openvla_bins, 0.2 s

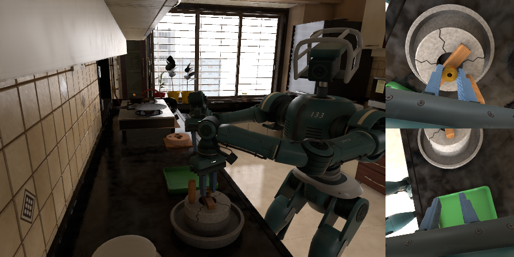R 32 80 1040, 8 98 -18, -98 4 -20, 35. L 48 198 830, 0 96 28, -80 16 -58, 27. Base. Camera 552, 1 -96 -28

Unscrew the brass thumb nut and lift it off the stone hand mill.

128 128 128 128 128 128 81 128 128 128 128 127 128 0 128 128 128
